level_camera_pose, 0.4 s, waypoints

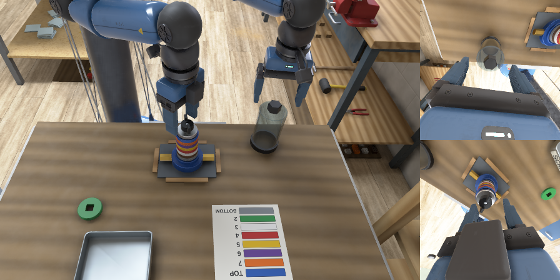R -36 482 470, 0 100 -1, -59 -1 -80, 58. L 189 470 546, 1 100 0, -100 1 8, 90. Base. Camera 653, 4 76 65, 100 -6 0
R491620368500600499441499420058 L547618386501600500400501508090 B500500500

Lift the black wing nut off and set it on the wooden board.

R494623368500600500422500437018 L547617386501600501400501508090
